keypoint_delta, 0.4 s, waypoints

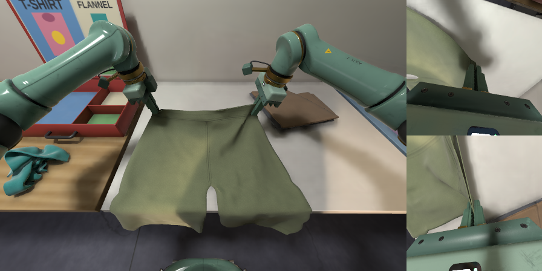R 181 330 392, -17 98 9, -1 -9 100, 4. L -169 322 391, 18 98 8, 1 -8 100, 3. Base. Head 0 50. Camera 449, 0 76 64, 100 0 0

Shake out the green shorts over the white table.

R501500500499499505499500496 L501500500499500505499501496 B527500501
